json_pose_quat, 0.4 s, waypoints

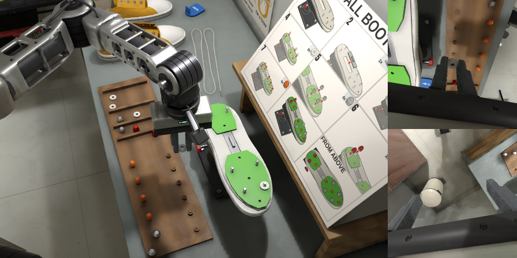R 321 -98 355, 0 0 -100, 0 100 0, 110. L 409 317 177, 0 0 -100, -96 -26 0, 16. Base. Camera 474 -176 873, -5 61 -79, 100 9 0
{"right": {"position": [0.321, -0.098, 0.355], "rotation": [0.001, 0.001, 1.000, 0.000], "gripper": 0.110}, "left": {"position": [0.409, 0.317, 0.177], "rotation": [0.001, 0.795, -0.607, 0.000], "gripper": 0.016}, "base": [0.000, 0.000, 0.000]}

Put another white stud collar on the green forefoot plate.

{"right": {"rotation": [0.000, 0.001, 1.000, 0.001]}, "left": {"position": [0.523, 0.244, 0.220], "rotation": [0.001, 0.782, -0.623, 0.001], "gripper": 0.000}}
